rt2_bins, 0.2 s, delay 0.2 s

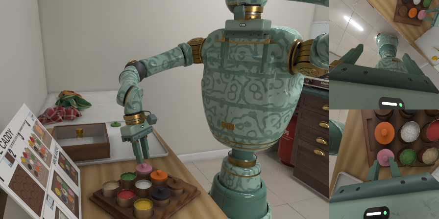R 516 -90 906, -6 23 -97, 97 25 0, 28. L 358 152 1222, -1 -1 -100, 0 -100 1, 110. Base. Camera 1019 510 1296, -68 -68 -27, -71 70 2

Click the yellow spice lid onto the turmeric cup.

0 104 99 129 135 129 122 190 128 128 128 128 128 128 0 128 128 128
